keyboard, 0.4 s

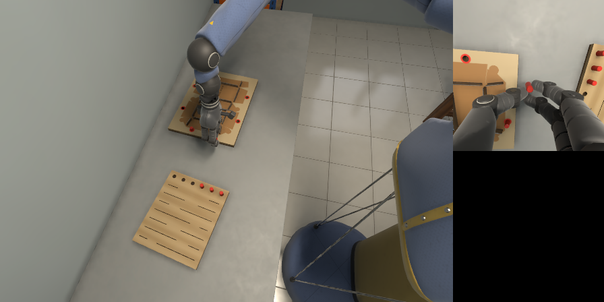R -81 821 544, -1 100 -8, -30 -8 -95, 0, tips 0 -12 175, 15 15 178, -15 2 174. Base. Camera 904, -3 86 50, 100 4 0

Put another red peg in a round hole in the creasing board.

> d49 f5 w87 k1 l1 index 0 -1 -1
